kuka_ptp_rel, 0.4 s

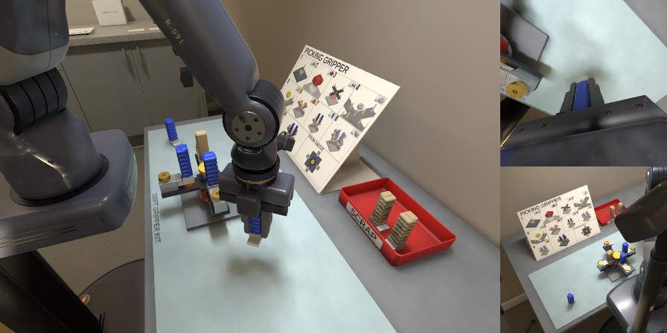R joints 30 43 105 0 32 97, 389 -192 98, 0 0 -100, 79 -61 0, 21. Torso joints 538. Base. Camera 293 -478 466, 23 76 -61, 95 -31 -3

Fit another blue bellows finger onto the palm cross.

PTP_REL {A1 -4.61, A2 -10.84, A3 2.83, A4 0.13, A5 7.58, A6 -32.92}
GRIP(19.9)
